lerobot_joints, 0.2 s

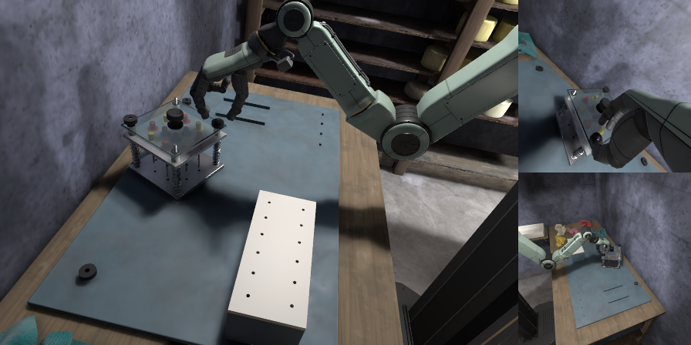R joints 6 26 104 10 -90 -12, 708 -8 1067, 7 1 -100, 98 17 7, 38, tips 20 27 149, 31 84 150, 8 85 150, -13 48 80. Torso joints 732. Base. Camera 547 664 1493, 5 -75 -66, -98 -17 12
{"j1.pos": 5.8, "j2.pos": 25.8, "j3.pos": 104.2, "j4.pos": 9.9, "j5.pos": -90.1, "j6.pos": -11.7, "grip.pos": 33, "thumb_x.pos": 19.6, "thumb_y.pos": 27.3, "thumb_z.pos": 148.6, "index_x.pos": 30.9, "index_y.pos": 84.4, "index_z.pos": 150.3, "middle_x.pos": 8.1, "middle_y.pos": 85.1, "middle_z.pos": 149.9, "ring_x.pos": -13.2, "ring_y.pos": 48.1, "ring_z.pos": 79.7, "t1.pos": 732.4, "forward.pos": 0.0, "left.pos": 0.0, "turn_left.pos": 0.0}

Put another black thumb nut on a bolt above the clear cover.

{"j1.pos": 5.8, "j2.pos": 26.8, "j3.pos": 104.9, "j4.pos": 9.9, "j5.pos": -91.8, "j6.pos": -11.4, "grip.pos": 33, "thumb_x.pos": 19.6, "thumb_y.pos": 26.7, "thumb_z.pos": 148.7, "index_x.pos": 30.9, "index_y.pos": 84.4, "index_z.pos": 150.3, "middle_x.pos": 8.1, "middle_y.pos": 85.0, "middle_z.pos": 149.9, "ring_x.pos": -13.3, "ring_y.pos": 48.1, "ring_z.pos": 79.8, "t1.pos": 720.4, "forward.pos": 0.0, "left.pos": 0.0, "turn_left.pos": 0.0}
